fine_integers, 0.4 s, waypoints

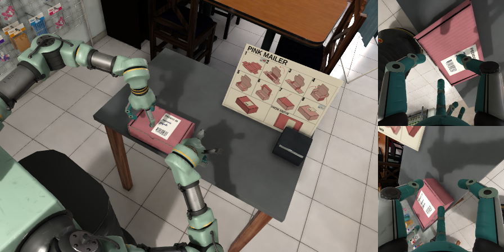R 545 -184 945, 67 19 -71, -71 -8 -69, 77, tips 0 -47 147, 40 23 147, -40 23 147. L 535 51 943, 8 -4 -100, 99 16 7, 70, tips 0 43 147, 37 -21 147, -37 -21 147. Base. Camera 77 -424 1753, 52 31 -80, 60 -80 7
54536,-18382,94469,-18556,15844,-5518,7729,0,-4714,14667,4017,2309,14682,-4013,2343,14661,53475,5070,94301,19852,23241,250,7011,0,4332,14653,3729,-2126,14682,-3726,-2131,14676,0,0,0

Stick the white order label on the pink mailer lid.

54507,-18425,94421,-18506,15871,-5624,7824,0,-4751,14668,3999,2312,14673,-4057,2382,14663,50554,13951,96996,18919,22566,440,6975,0,4365,14645,3697,-2122,14693,-3713,-2121,14688,56,-49,-5
